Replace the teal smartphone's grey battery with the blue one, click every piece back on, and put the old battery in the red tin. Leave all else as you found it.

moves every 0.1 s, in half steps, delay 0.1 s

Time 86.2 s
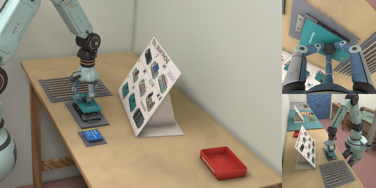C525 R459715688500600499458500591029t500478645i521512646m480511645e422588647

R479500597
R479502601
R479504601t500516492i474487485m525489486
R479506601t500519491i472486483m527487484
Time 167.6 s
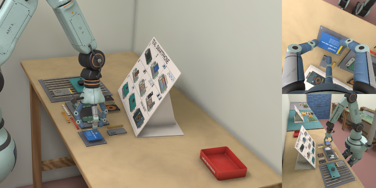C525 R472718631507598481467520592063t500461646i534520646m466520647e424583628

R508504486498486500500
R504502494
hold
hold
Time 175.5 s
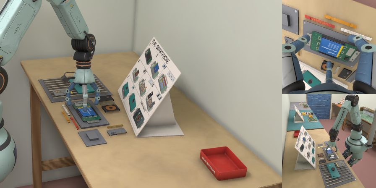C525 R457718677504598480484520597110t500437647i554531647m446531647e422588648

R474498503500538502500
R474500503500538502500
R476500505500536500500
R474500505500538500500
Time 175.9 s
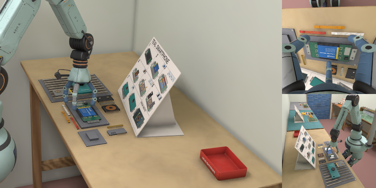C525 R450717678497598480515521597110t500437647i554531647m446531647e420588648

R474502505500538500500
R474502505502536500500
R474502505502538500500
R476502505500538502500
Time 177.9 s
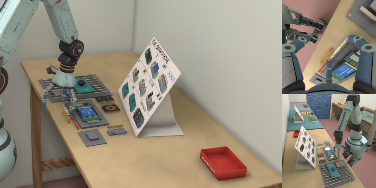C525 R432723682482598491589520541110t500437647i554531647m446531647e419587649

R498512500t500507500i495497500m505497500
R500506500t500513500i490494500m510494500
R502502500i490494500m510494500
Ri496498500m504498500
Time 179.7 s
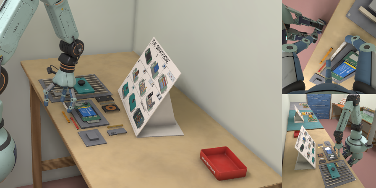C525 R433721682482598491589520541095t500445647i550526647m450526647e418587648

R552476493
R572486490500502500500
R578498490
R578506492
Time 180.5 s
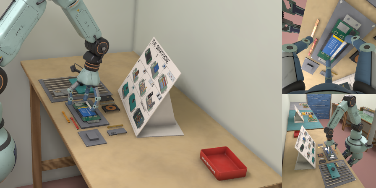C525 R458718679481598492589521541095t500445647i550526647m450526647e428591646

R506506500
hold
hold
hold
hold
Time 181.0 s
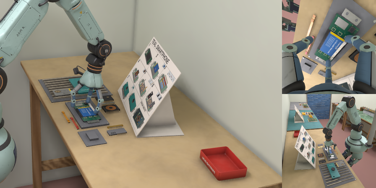C525 R460719679482598491589520541095t500445647i550526647m450526647e429592647

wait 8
R500506498
R498510498
R498508498
R498506500
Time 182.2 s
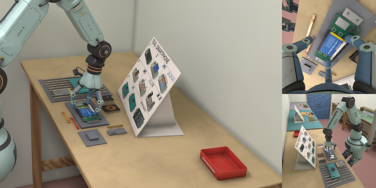C525 R459721678482598491589520541095t500445647i550526647m450526647e430593647

R500506500
R500506500
R500508500
R500510500m507499500
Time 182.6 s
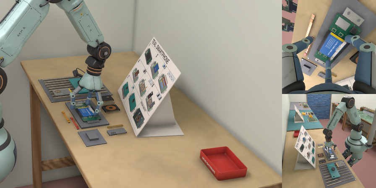C525 R459722679482598491589520541095t500445647i550525647m451525647e430593648

R500514500
R500518500
hold
Ri493500501m506500501
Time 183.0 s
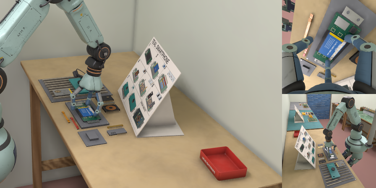C525 R460723679483598492589519541094t500445647i550524646m451523646e430594648

R496506498t500498500i496501501m503502501
R496498498t500494500i501504501m498505501
R496496498t500492500i504506501m495507501
Ri505507500m494507500
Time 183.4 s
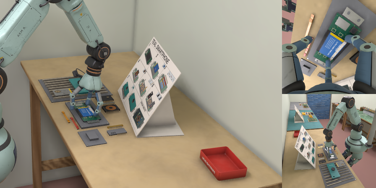C525 R459722678482598492589519541101t500440647i551527647m449527647e430593647

hold
Ri502502500
R500500500
hold
hold
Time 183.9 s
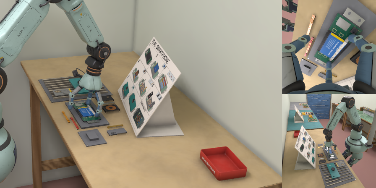C525 R459722678482598491589520541111t500437647i555532647m445532647e430593648

R500492500
R502486496
R509486474
R517492452
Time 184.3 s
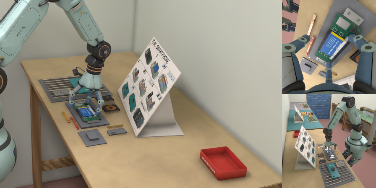C525 R460720676482598491589520541111t500437647i555532647m445532647e429592646

R524496443
R524502447
R513508466
R502512488
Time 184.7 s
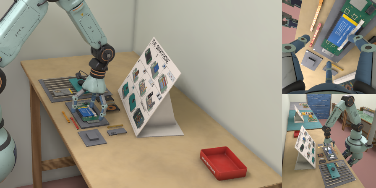C525 R464720666482598492589520541111t500437647i555532647m445532647e431591641

R500512498
R500512500
R500512500
R500516500
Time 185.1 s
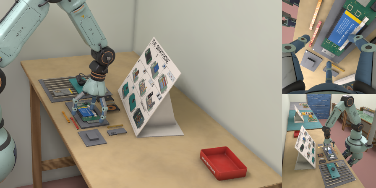C525 R464722665482598493589519541111t500437647i555531646m445532647e432591641

Ri499501500
R498512500i499502501
R498502500i499503501
R498492500
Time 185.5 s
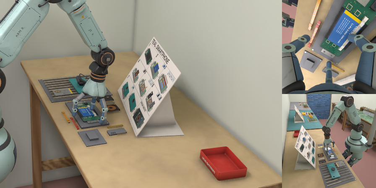C525 R464722665482598494589519541111t500437647i556530646m445532647e432591641

R498486502i498503501
R500482502i499501500
R500488500i500499500
hold
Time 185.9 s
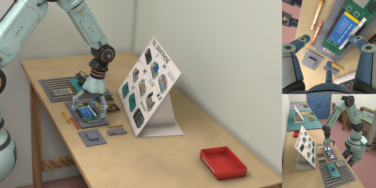C525 R464719666482598492589520541111t500437647i554533647m445532647e430590641

hold
R500492500
R496484498t500501500i499499500m502499500
R484478492t500501500m501500500
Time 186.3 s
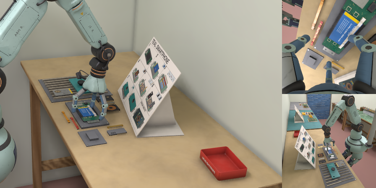C525 R464718666482598491589520541111t500437647i555532647m445532647e430590640

R468478483t500500499
R445494470t500499500
R427514460
R433526464500502500500
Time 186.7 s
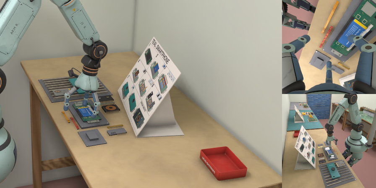C525 R455716660482598492589520541109t500437646i554531647m446532647e424585637

R449528473t500501500
R468522483
R486514494
hold
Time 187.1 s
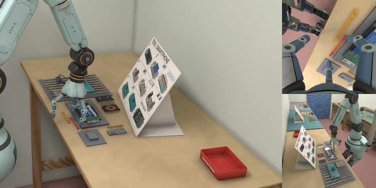C525 R445721655482598492590520540109t500437647i554531647m446532647e422584636

R500502498
hold
hold
R496512500
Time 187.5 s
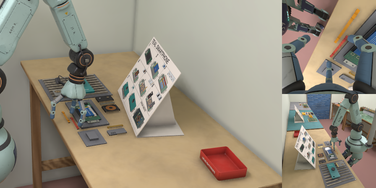C525 R445721655482598492590520540109t500437647i554531647m446532647e422584636

R490520500498500500500
R494518502
R498512502t500506500i495497500m505497500
R500506500t500512500i490494500m510494500
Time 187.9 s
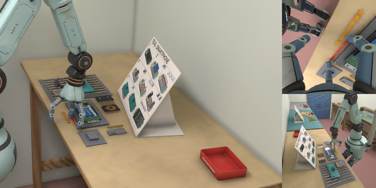C525 R444725655482598491589520540109t500438647i554531647m446532647e424585638

R502502500i490494500m510494500
Rt500507500i496498500m500499500
Rt500504500i500501500m500501500
R502500500t500493500i496500500m504499500
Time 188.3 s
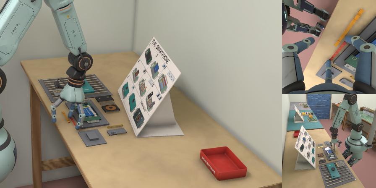C525 R444725655482598491589520540093t500450647i549527647m450527646e424586638

Rt500495500i493498500m508497500
R502500502i493497500
R502500502m508497500
R502500500
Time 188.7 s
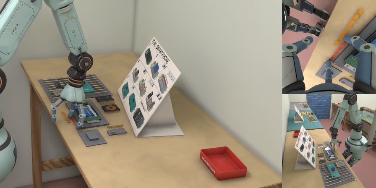C525 R444725656482598491589520540095t500445647i549526647m450527647e425586638

hold
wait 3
R500494500
R500488500
R500480500
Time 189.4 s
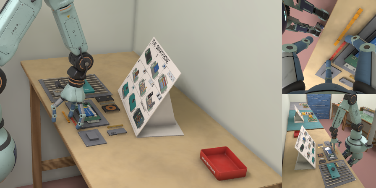C525 R445725655482598491590520540095t500445647i549526647m450526647e424586638

R502474504
R508468516
R515466534
R528478559
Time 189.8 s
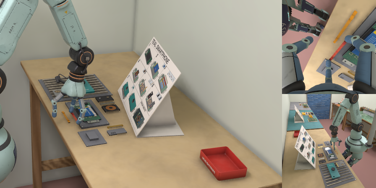C525 R446718658482598491590520540095t500445647i549526647m450526647e420583636

R538492577
R536506575
R526514559502498500500
R517516536
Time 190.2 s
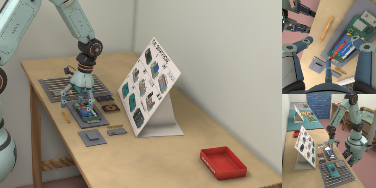C525 R452717671482598490589520540095t500445647i549526647m450526647e424587642

R509514518
hold
R500502502
hold
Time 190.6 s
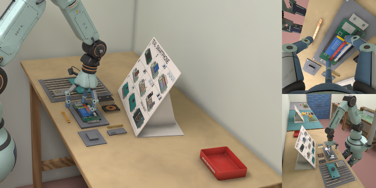C525 R455719677482598491589520541095t500445647i549526647m450526647e427590645

hold
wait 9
R500506498500502500500
R498510498
R498510498
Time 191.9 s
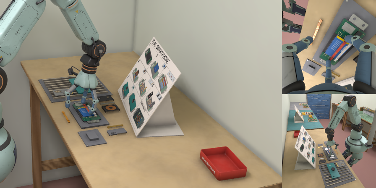C525 R455720676482598491589520540095t500445647i549526647m450526647e427590646

R498508500
R500506500
R500506500
R500508500
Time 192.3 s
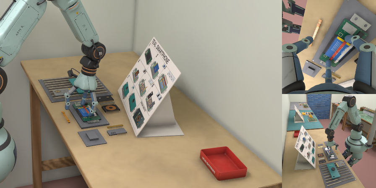C525 R454722676482598491589520540095t500445647i550526647m451526647e428591646

R500510500
R500514498500500502500
R498518498
hold
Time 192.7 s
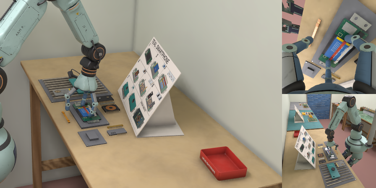C525 R455722676483598492590519540094t500445647i550524646m451525646e428591647

Ri492499501
R496506498t500498500i495501501m504502501
R496498498t500494500i501504501m498505501
R496498498t500492500i504506501m495506501
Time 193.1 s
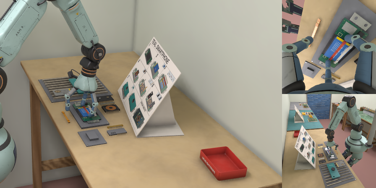C525 R455722676483598492590519540096t500444647i550525646m451525646e428591646

Ri505507500m494506500
Ri505506500m494505500
R500500500i503505499m497502500
Ri501502500m499500500
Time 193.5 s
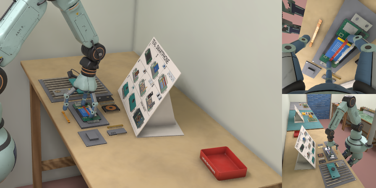C525 R454722676482598492589520540111t500437647i555532647m445532647e428591646

Ri500499500
R500498500i499498500m501500500
R500492500
R498484500m501500500
R486476494
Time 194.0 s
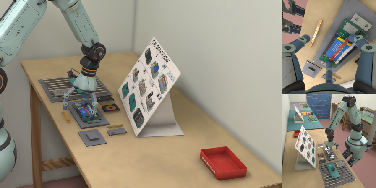C525 R454721676482598492589520540111t500437647i555532647m445532647e427590645

R470474485
R445484472
R425502464
R431514466
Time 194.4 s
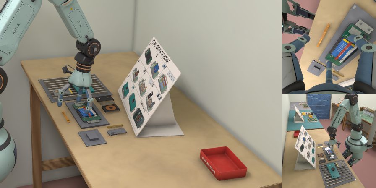C525 R447717673482598492589520540111t500437647i555532647m445532647e422586642

R445520474500498500500
R468518485
R486512494
R494506498
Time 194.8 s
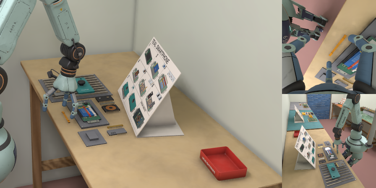C525 R435721667482598492589520541111t500437647i555532646m445532647e418584641

hold
hold
hold
R496512498498500500500
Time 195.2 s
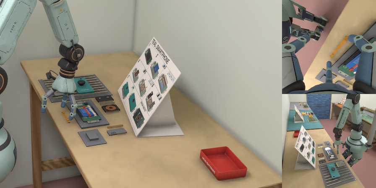C525 R434721667482598492589520541111t500437647i555532646m445532647e418584641

R492520498
R496518500
R500512500t500505500i494497500m505497500
Rt500511500i489494500m510494500
